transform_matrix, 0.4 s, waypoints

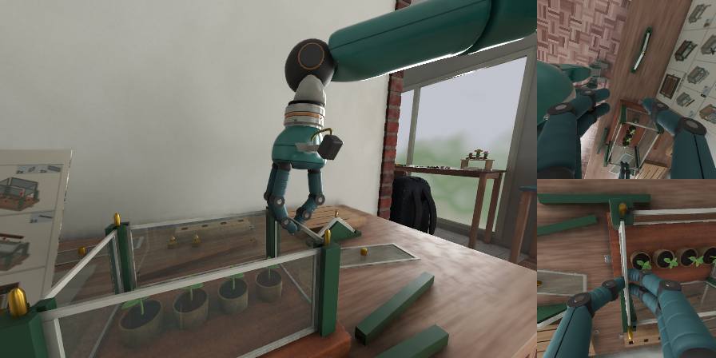R 437 -174 139, -1 10 -99, 0 99 10, 0, tips 0 -8 144, 12 6 146, -12 6 146. L 315 255 313, 0 0 -100, 97 26 0, 45, tips 0 32 146, 12 -31 147, -12 -31 147. Base. Head -22 8. Camera 194 -35 248, 92 -37 -14, -37 -93 0
right matrix: -1.000 0.000 -0.006 0.437 -0.001 0.995 0.100 -0.174 0.006 0.100 -0.995 0.139; gripper: 0.000; thumb: 0.000 -0.008 0.144; index: 0.012 0.006 0.146; middle: -0.012 0.006 0.146
left matrix: -0.256 0.967 -0.002 0.315 0.967 0.256 0.003 0.255 0.003 -0.002 -1.000 0.313; gripper: 0.045; thumb: 0.000 0.032 0.146; index: 0.012 -0.031 0.147; middle: -0.012 -0.031 0.147
base: 0.000 0.000 0.000
head: -0.382 0.140

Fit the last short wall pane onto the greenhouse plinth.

right matrix: -1.000 0.000 -0.007 0.437 -0.001 0.995 0.101 -0.174 0.007 0.101 -0.995 0.133; thumb: 0.000 -0.009 0.144; index: 0.012 0.005 0.146; middle: -0.012 0.005 0.146
left matrix: -0.256 0.967 -0.005 0.315 0.967 0.256 0.003 0.255 0.004 -0.004 -1.000 0.312
